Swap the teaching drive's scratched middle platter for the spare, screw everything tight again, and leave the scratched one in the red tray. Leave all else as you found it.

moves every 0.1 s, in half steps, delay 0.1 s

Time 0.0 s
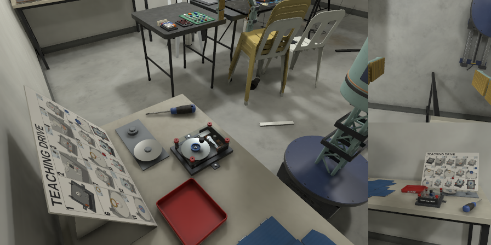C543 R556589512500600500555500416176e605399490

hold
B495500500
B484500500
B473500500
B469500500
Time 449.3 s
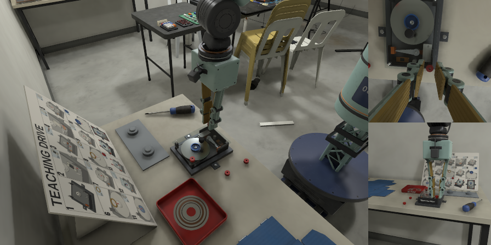C543 R520625391500600500450500587028e592449413

hold
hold
R502474496500490500500
R503454488500476500500
R509460465500452502500
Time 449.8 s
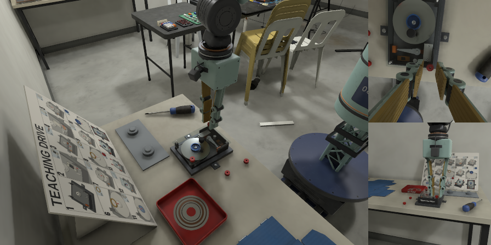C543 R521620390500600500443500582028e594446413

R512488443500428500500
R517500435500416498500
R517500437500416500500
R514500443500416500500
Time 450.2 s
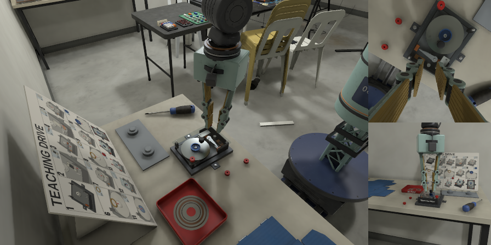C543 R524618377500600500408500539028e597446405

R514500443500416500500
R512500445498416500500
R512500445498416500500
R512500447498416500500
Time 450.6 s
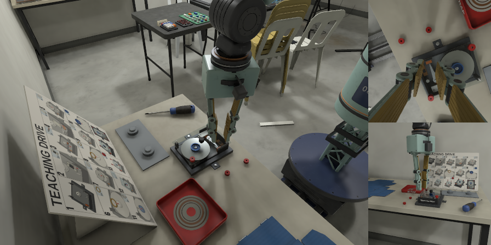C543 R527618365499600500403500477028e600447398

R514502445500416498500
R514506445500416498500
R514514445498416500500
R511532453498416500500
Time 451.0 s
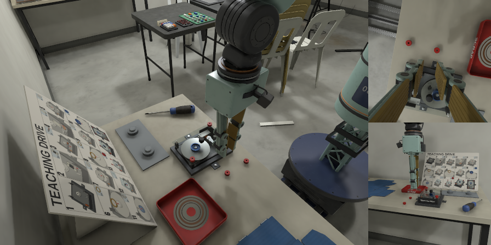C543 R530620354500600501434501425028e601449391

R511546461498420500500
R506552476498438500500
R503544492498460500500
R500526498498480502500
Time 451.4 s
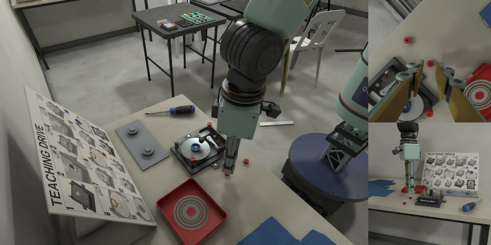C543 R531629348500600501476501403028e598456386

hold
hold
hold
R500518500
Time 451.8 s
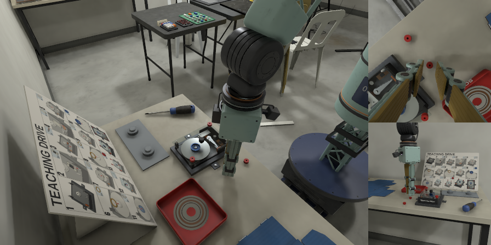C543 R531631348499600500478500402028e598456386

R500532500
R498534500
R500518500
R500506500500500500500
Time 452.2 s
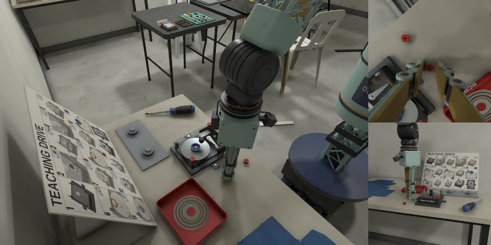C543 R531636348500600500478500402028e596460384

R500504500
hold
R500500500500500500480
hold
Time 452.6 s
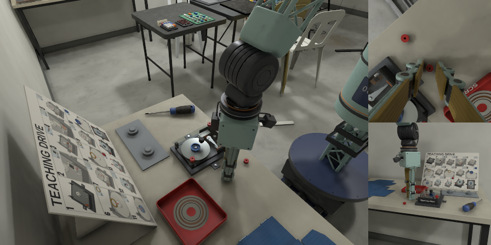C543 R531637348500600500478500402028e596460384

hold
hold
hold
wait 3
R500474500500484500500
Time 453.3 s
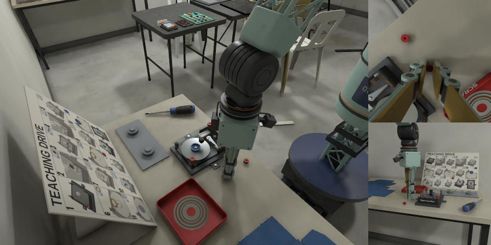C543 R531637348500600500478500402015e596460384

R496450502500464500500
R487434509500444500500
R477440514500430498500
R468452520500424498500
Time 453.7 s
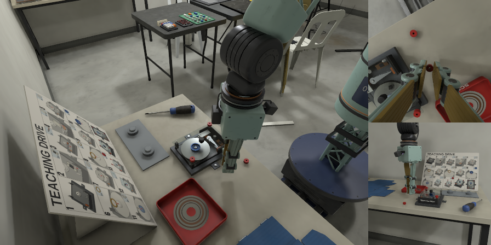C543 R529625350500600500516500401015e599454388

R460464523500424500500
R456480527502424500500
R454490529502426500500
R454496529500426500500
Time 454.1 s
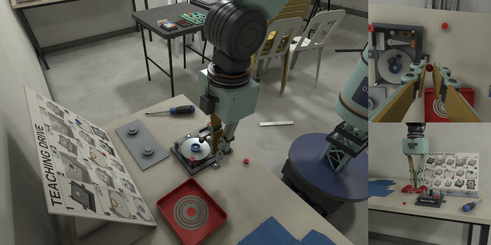C543 R521619354500600500561500421015e596454393

R454498529500424502500
R454500527500424502500
R454502529500426502500
R452502529500426502500
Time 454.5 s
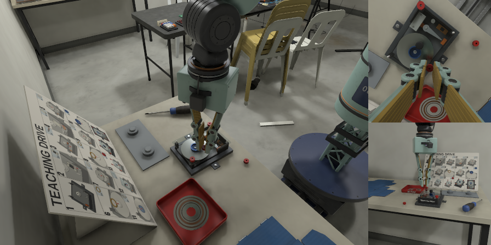C543 R511619360501600500594499465015e591458397

R452500529500426502500
R450500530500424502500
R445500534500424502500
R443502536500424502500
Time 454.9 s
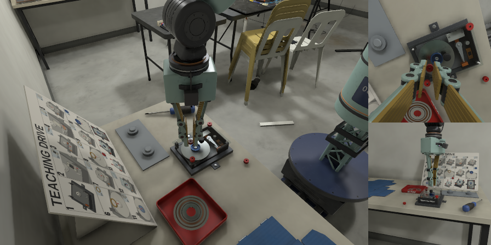C543 R499619367501600500596499527015e586463401

R454510529500440504500
R471520516500460502500
R485518507502480504500
hold
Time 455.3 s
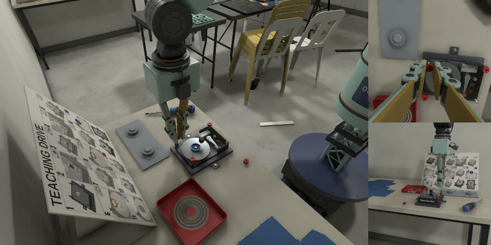C543 R492622372501600500583499556015e582468404

hold
R502500500500500500500
hold
R500502500
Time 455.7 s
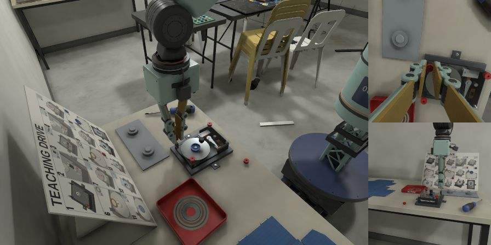C543 R492622372500600500582500557015e582468404

R500508500
R502514500
R502514500
R500510500
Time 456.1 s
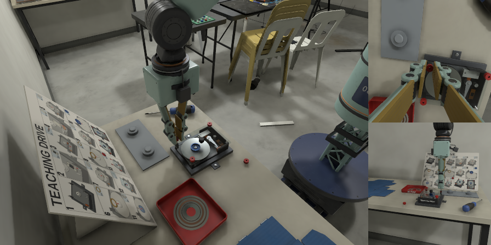C543 R492624372500600500582500557015e581469403

hold
hold
R502504500500534500500
R502504500500568500500
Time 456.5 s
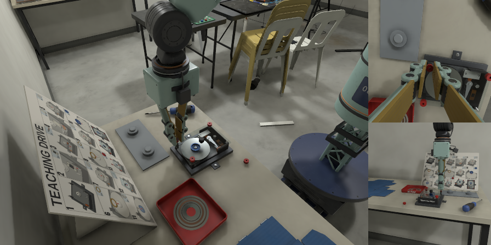C543 R492624372500600500587500550015e581469403

R502504500500584500500
R502504500500584500500
R502504500500584500500
R502504500500584500500
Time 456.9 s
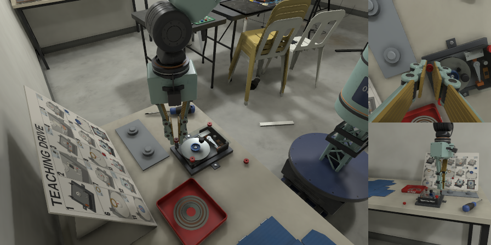C543 R492624372500600500600500491015e581469403

R502504500500586500500
R502504500500584500500
R502504500500584500500
R502504500500584500500
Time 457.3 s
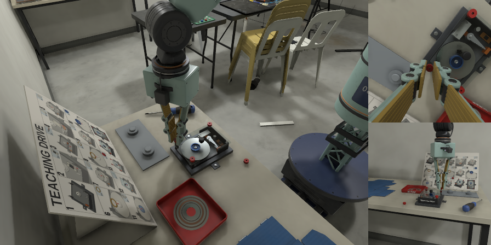C543 R492624372500600500581500441015e581469403

R502504500500586500500
R502504500500584500500
R502504500500584500500
R502504500500584500500
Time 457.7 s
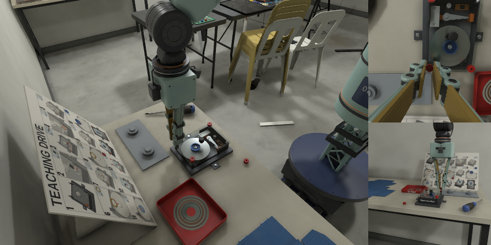C543 R492624372500600500531500405015e581469403

R502504500500584500500
R502504500500584500500
R502504500500584500500
R502504500500584500500
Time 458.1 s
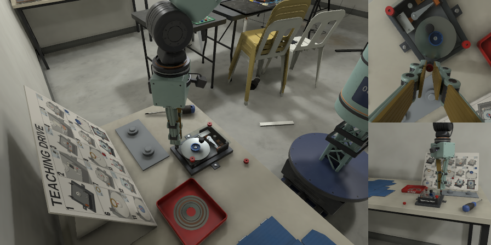C543 R492624372499600500470500404015e581469403

R502504500498584500500
R502504500498586500500
R502504500500584500500
R502504500500584498500
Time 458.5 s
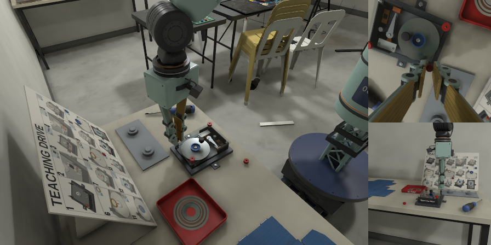C543 R492625372499600500420500440015e581469403

R502504500498584500500
R502504500498584500500
R502504498500584500500
R502504498500584498500
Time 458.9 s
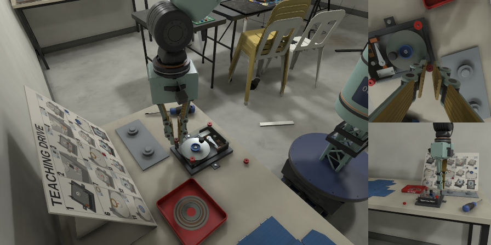C543 R492625372499600500400499504015e581469403

R502504500500584500500
R500504500500584500500
R502504500500584500500
R500504500498584500500
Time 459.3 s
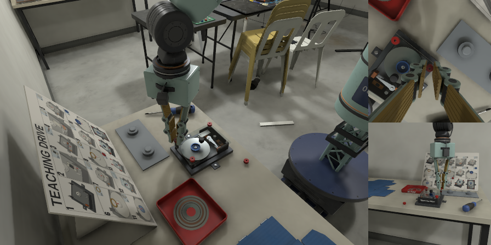C543 R492625372500600501417499555015e581469403

R502504500498574500500
R500504500500544498500
hold
R500504500500502500500
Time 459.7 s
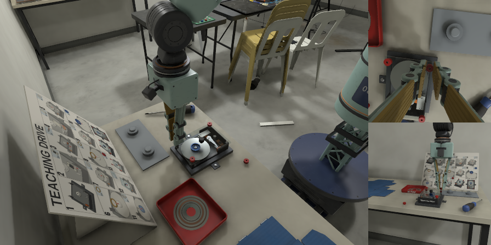C543 R492625372500600500447500585015e581470403

hold
hold
R500504500500500498510
R500504500500500500508
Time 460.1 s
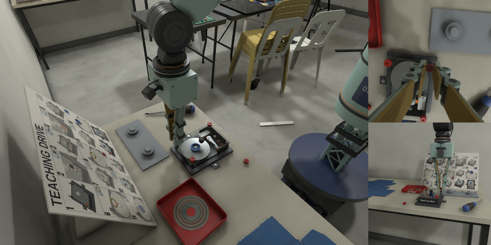C543 R492625372500600500447500585015e581470403

hold
hold
R500498500500490500500
R500498500500458500500
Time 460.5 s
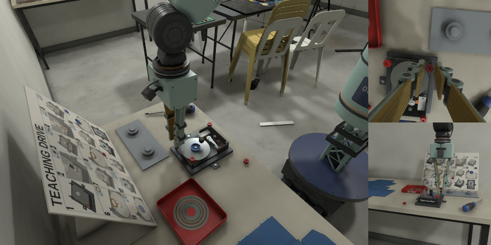C543 R492625372500600500446500584023e581470403

R500500500500430500500
R500500500500418500500
R500500500500416500500
R500500500500416500500
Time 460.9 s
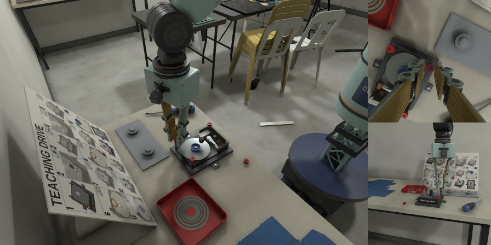C543 R492625372500600500412500548023e581469403

R500500500500418500500
R500500500500418500500
R500500500500416500500
R500500500500416500500
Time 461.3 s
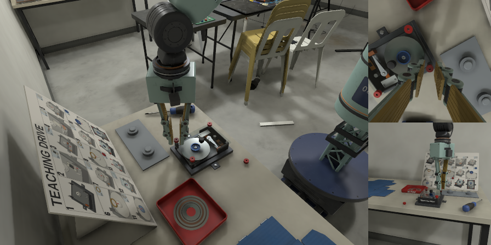C543 R492625372500600500401500488023e581469403

R500502500500418500500
R500500500500418500500
R500500500500416500500
R500500500500416500500
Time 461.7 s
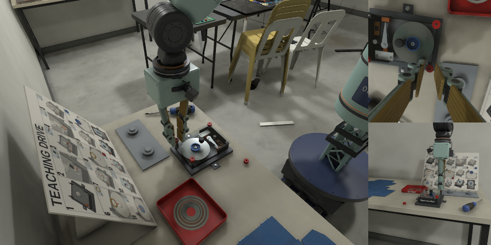C543 R492625372500600500426500433023e581469404

R500500500502418500500
R500500500502418500500
R500500500500416500500
R500500500500416500500
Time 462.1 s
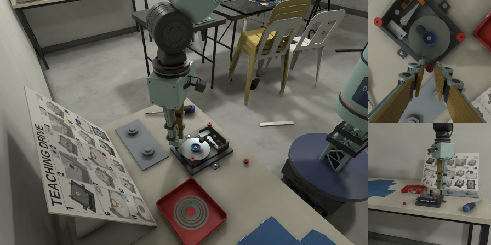C543 R492625372500600500487500401023e581469403

R500500500500416500500
R500500500500418500500
R500500502500418500500
R500500500500416500500
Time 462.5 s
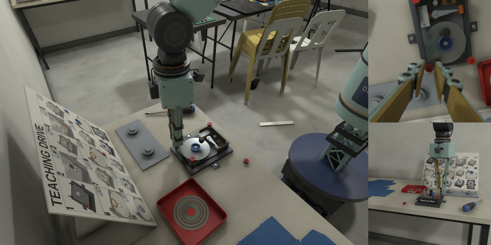C543 R492625372500600500540500408023e581469404

R500500500500416500500
R500500500500418500500
R500500500500418500500
R500500500502418500500
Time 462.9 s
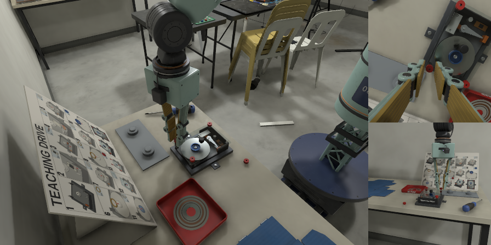C543 R492625372500600500586500448023e581469404

R500500500502416500500
R500500500500416500500
R500500500500416500500
R500500500500418500500
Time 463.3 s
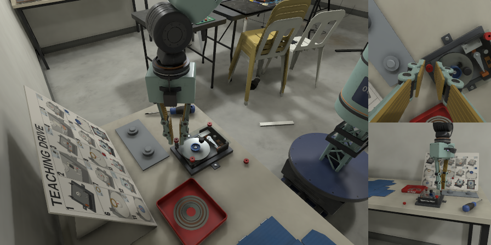C543 R492625372500600500600500508023e581469403

R500500498500418500500
R500500500500418500500
R500500500500416500500
R500500500500416500500
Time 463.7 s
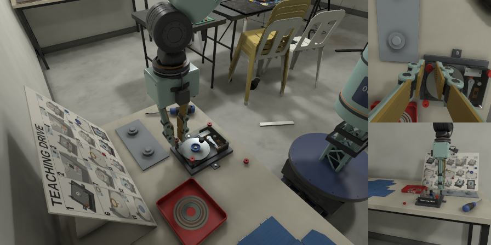C543 R492625372500600500577500564023e581469403

R500500500500416500500
R500500500500418500500
R500500502500418500500
R500500500500418500500
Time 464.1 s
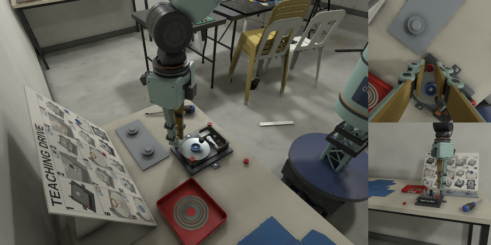C543 R492625372500600500525500597023e581469403

R500500500500432500485
R500502500500464500500
hold
hold
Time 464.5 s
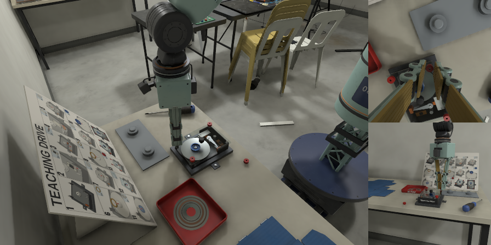C543 R492625372500600500486500599015e581469403

hold
R500500500
R500500500500516500500
R500500500500548500500
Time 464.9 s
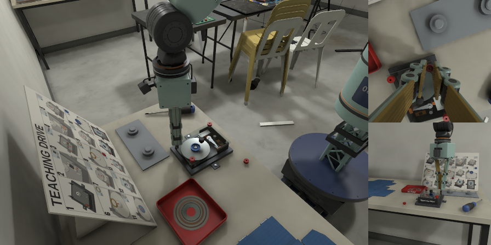C543 R492625372500600500490500600015e581469403

R500500500500574500500
R500500500500582500500
R500500500500582500500
R500500500500584500500
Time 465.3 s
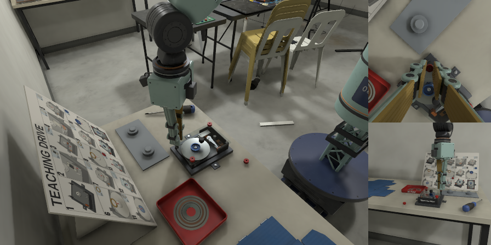C543 R492625372500600500546500589015e581469403

R500500500500584500500
R500500502500584500500
R500500502500582500500
R500500502500582500500
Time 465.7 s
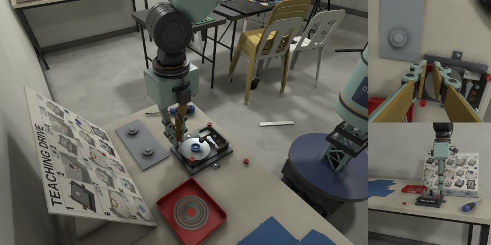C543 R492625372500600500589500545015e581470403

R500500500500584500500
R500500500500584500500
R500500502500584500500
R500500502500582500500
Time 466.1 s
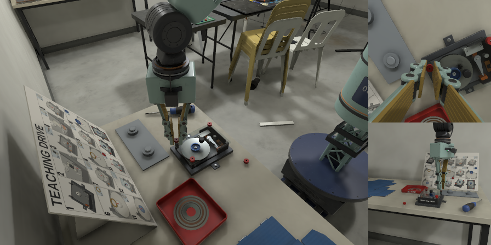C543 R492625372500600500599500485015e581470403

R502500502500582500500
R502500502500584500500
R502500502500584500500
R502500502500582500500
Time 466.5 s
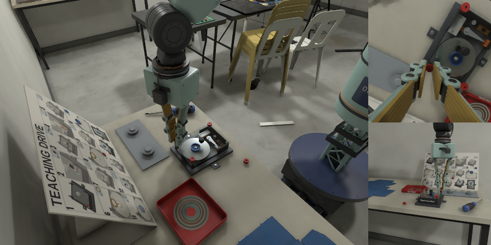C543 R492625372500600500566500425015e581470403

R502500500500584500500
R502500500500584500500
R502500500500582500500
R502500502500582500500
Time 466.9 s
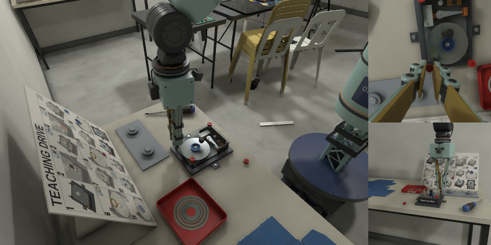C543 R492625372500600500518500402015e581469403

R502500500500584500500
R502500500500584500500
R502500500500582500500
R502500500500582500500
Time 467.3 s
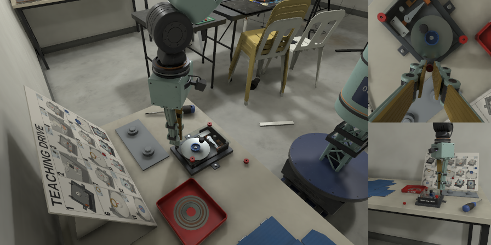C543 R492625372500600500451500413015e581469403

R502500500500584500500
R502500500498584500500
R502500500498584500500
R500500500500582500500
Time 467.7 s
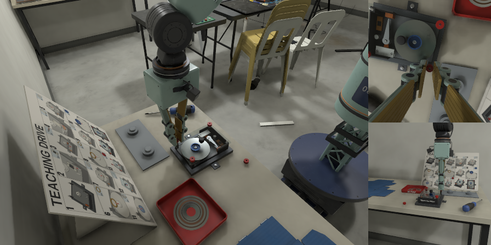C543 R492625372500600500409500458015e581469403

R500500500500582500500
R502500500500584500500
R500500500498584500500
R500500500500582500500
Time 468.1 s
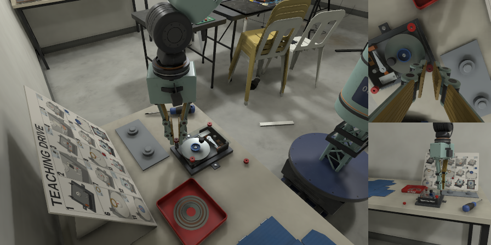C543 R492625372500600500402500519015e581470403

R500500500500582500500
R500500500500584500500
R500500500500584500500
R500500500500584500500
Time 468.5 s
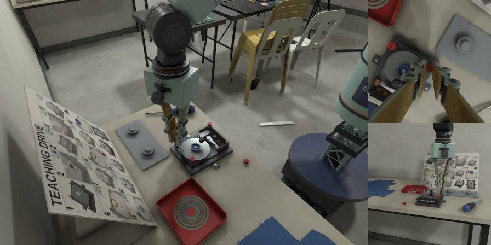C543 R492625372500600500426500567015e581470403

R500500500500562500500
R500500500500528500500
hold
hold
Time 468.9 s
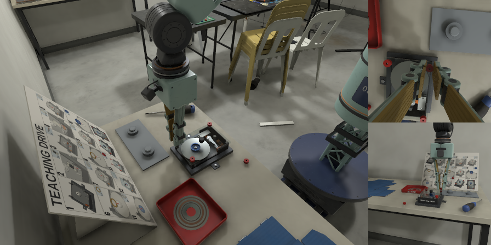C543 R492625372500600500447500585015e581470403

R500500500500500500510
R500500500500500500508
hold
hold
R500500500500492500500
